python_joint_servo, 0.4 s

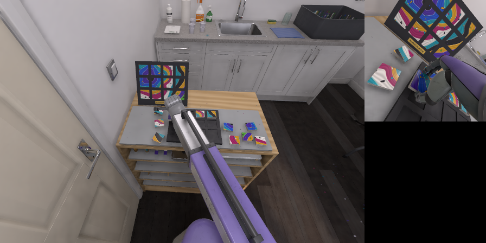R joints -48 90 154 -16 -56 27, 567 536 68, 0 0 -100, 90 43 0, 50, tips 15 14 122, 24 78 123, 6 79 123, -8 29 64, -17 32 56. Torso joints 625. Base. Camera 25 208 751, 58 29 -76, 45 -90 0
arm.servo_j([-0.841, 1.563, 0.154, -0.278, -0.973, 0.479])
arm.gripper.move(0.050)
arm.move_thumb(0.015, 0.014, 0.122)
arm.move_index(0.024, 0.078, 0.123)
arm.move_middle(0.006, 0.079, 0.123)
arm.move_ring(-0.008, 0.029, 0.064)
arm.move_little(-0.017, 0.032, 0.056)
torso.move(0.625)
base.move(0.000, 0.000, 0.000)

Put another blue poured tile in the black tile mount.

arm.servo_j([-0.702, 1.558, 0.170, -0.213, -0.942, 0.368])
arm.gripper.move(0.035)
arm.move_thumb(0.016, 0.029, 0.119)
arm.move_index(0.023, 0.069, 0.122)
arm.move_middle(0.006, 0.071, 0.121)
arm.move_ring(-0.008, 0.029, 0.063)
arm.move_little(-0.016, 0.031, 0.058)
